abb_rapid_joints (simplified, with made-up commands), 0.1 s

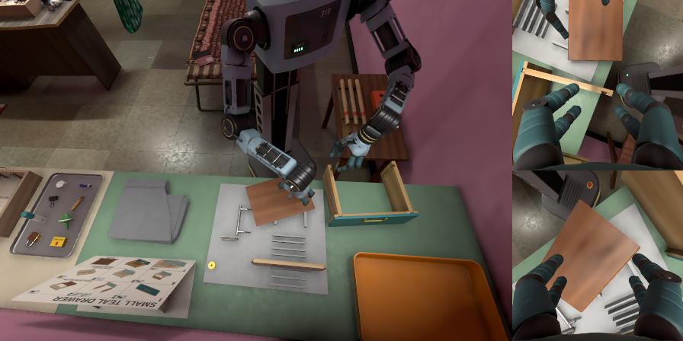R joints 25 22 -21 85 39 -109 -7, 461 -224 129, -17 12 -98, 88 46 -10, 94, tips 19 -55 131, 19 56 131, -19 56 132, -19 -56 131. L joints 50 19 -64 88 68 -80 48, 452 -33 191, -7 -40 -91, -99 17 0, 50, tips 19 33 131, 19 -33 131, -19 -33 131, -19 33 131. Torso joints 821. Base. Camera 727 -464 947, -45 16 -88, 44 90 -6
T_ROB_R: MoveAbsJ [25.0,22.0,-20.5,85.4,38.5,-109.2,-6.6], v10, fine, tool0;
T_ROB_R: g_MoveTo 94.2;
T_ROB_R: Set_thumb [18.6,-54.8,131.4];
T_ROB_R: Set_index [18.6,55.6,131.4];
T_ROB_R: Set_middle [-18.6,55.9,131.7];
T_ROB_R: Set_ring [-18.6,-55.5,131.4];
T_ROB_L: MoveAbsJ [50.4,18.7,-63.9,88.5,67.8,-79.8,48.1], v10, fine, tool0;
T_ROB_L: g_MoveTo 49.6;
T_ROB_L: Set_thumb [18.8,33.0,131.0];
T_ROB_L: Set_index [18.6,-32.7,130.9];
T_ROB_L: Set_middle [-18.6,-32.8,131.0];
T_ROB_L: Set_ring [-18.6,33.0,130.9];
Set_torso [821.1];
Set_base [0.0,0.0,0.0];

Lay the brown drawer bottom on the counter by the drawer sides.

T_ROB_R: MoveAbsJ [11.7,34.5,-9.8,97.9,52.1,-104.8,3.3], v600, fine, tool0;
T_ROB_R: g_MoveTo 74.7;
T_ROB_R: Set_thumb [18.6,-43.9,131.4];
T_ROB_R: Set_index [18.6,44.8,131.4];
T_ROB_R: Set_middle [-18.6,46.0,131.7];
T_ROB_R: Set_ring [-18.6,-44.7,131.4];
T_ROB_L: MoveAbsJ [48.9,11.0,-68.3,86.4,62.3,-77.1,54.3], v400, fine, tool0;
T_ROB_L: g_MoveTo 50.5;
T_ROB_L: Set_thumb [18.7,32.9,131.6];
T_ROB_L: Set_index [18.6,-33.1,130.9];
T_ROB_L: Set_middle [-18.6,-33.1,131.1];
T_ROB_L: Set_ring [-18.6,33.4,131.5];
Set_base [0.1,-0.2,0.0];
